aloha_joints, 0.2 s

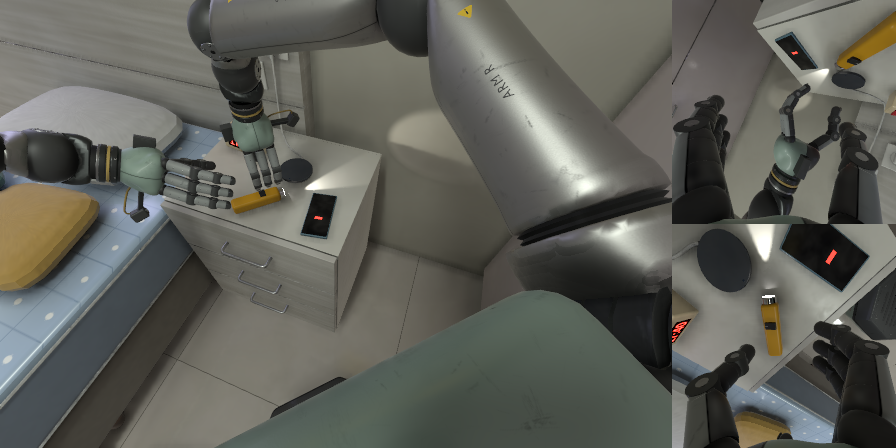R joints 109 9 -120 68 -69 25 -30, 652 -83 770, 6 1 -100, -100 1 -6, 68, tips 0 -44 145, 23 42 147, 0 42 147, -23 42 147. L joints 83 43 -84 91 -43 35 -11, 585 13 840, -5 -87 -49, 94 13 -32, 126, tips 0 76 145, 23 -74 147, 0 -74 147, -23 -74 147. Torso joints 522. Camera 123 -30 1240, 54 -25 -81, -41 -91 0
[1.445, 0.743, -1.464, 1.581, -0.756, 0.606, -0.183, 1.00, 0.000, 0.076, 0.145, 0.023, -0.074, 0.147, 0.000, -0.074, 0.147, -0.023, -0.074, 0.147, 1.908, 0.150, -2.101, 1.182, -1.205, 0.437, -0.520, 0.54, 0.000, -0.044, 0.145, 0.023, 0.042, 0.147, 0.000, 0.042, 0.147, -0.023, 0.042, 0.147, 0.522]

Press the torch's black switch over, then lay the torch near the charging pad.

done
